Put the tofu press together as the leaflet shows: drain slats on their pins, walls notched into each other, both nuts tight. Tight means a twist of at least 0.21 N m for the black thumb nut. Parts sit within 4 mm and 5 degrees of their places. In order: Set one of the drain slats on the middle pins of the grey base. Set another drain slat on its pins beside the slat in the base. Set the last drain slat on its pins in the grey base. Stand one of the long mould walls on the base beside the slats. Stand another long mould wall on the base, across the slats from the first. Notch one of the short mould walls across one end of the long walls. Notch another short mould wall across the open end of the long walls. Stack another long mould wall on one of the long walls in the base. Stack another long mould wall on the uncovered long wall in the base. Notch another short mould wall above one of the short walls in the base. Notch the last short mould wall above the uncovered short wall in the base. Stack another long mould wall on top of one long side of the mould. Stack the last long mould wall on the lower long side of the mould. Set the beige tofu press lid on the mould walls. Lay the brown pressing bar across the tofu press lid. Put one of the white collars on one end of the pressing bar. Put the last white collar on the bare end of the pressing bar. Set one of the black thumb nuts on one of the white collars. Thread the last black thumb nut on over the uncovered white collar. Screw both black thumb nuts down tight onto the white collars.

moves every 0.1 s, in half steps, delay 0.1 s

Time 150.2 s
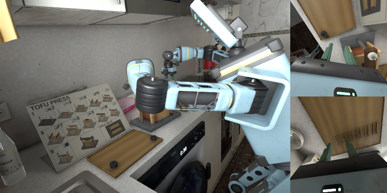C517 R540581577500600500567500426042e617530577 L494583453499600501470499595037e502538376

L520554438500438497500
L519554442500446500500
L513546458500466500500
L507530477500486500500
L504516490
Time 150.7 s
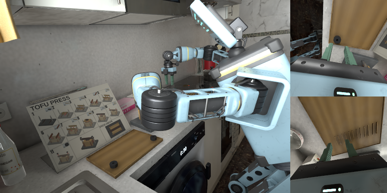C517 R540581577500600500567500426042e617530577 L499597438500600501426499568037e506545359

hold
hold
L499508501
L500520503
L500532503
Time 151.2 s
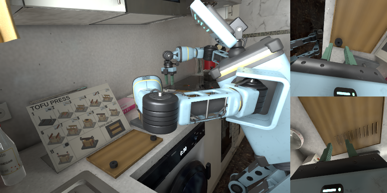C517 R540581577500600500567500426042e617530577 L499600437500600501426499567037e506545359

L500540503
L499542501499500501500
L500540500
L500532500
L500524500500500500463
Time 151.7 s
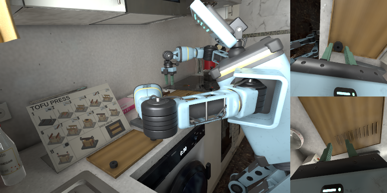C517 R540581577500600500567500426042e617530577 L499610437500600500426500567037e505550360

L500512500
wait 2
L500500500
L500490500
L500476500e500484503
L502454504e500474503
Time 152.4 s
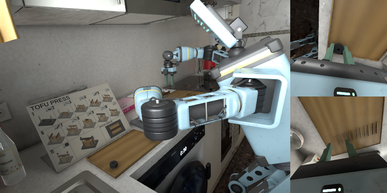C517 R540581577500600500567500426042e617530577 L499611437500600500426500567029e505551360

L503436511500504500500e499470507
L507414528499520499500
L514400550499538499500
L520404577500550500500
L527422593500554500500
